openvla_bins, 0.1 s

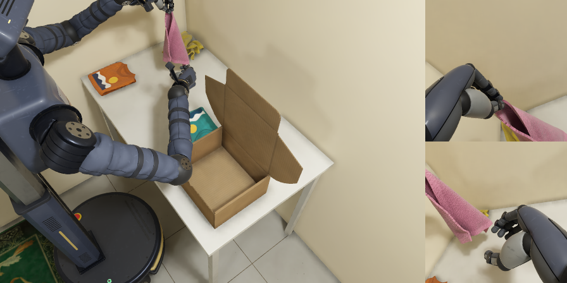R -144 -287 1400, -52 -31 80, 81 -47 34, 35, tips 15 22 124, 21 72 125, 4 72 125, -13 72 121, -27 74 109. L -165 -518 1334, 31 29 90, -65 76 -1, 0, tips 14 -39 125, 17 -51 126, 4 -53 127, -13 -47 122, -28 -49 109. Base. Camera 1933, 0 -59 -81

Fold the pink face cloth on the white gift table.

126 125 130 128 128 128 92 128 128 128 128 128 128 128 128 128 128 128 128 128 128 128 128 128 128 128 128 128 0 128 128 128 128 128 128 128 128 128 128 128 128 128 128 128 128 128 128
